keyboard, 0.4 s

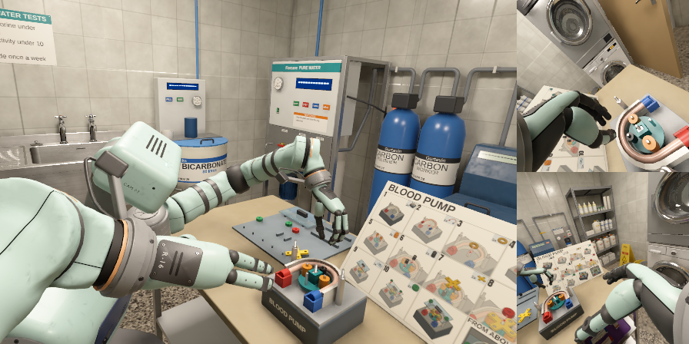R -28 208 318, 22 56 80, 95 4 -30, 81, tips 13 -10 103, 18 89 104, 3 90 105. L 172 327 622, -2 100 -9, -67 6 74, 15, tips 13 -26 104, 20 -54 105, 6 -53 106. Base. Camera 516, 1 28 96, 100 -5 0

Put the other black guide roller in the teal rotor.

L> d5 w15 q3 l1 z11 thumb 0 6 1 index 1 -5 0 middle 0 -5 0
